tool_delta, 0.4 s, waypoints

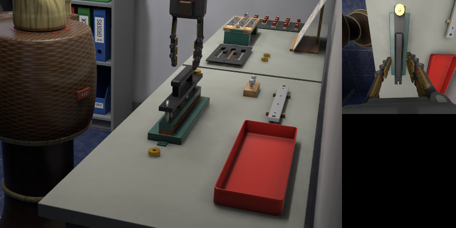R 57 397 1428, 0 100 -1, 97 0 -22, 46. Base. Camera 574, 2 36 93, 100 -5 0

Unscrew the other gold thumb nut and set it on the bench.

R592506499500501595500 B500500500
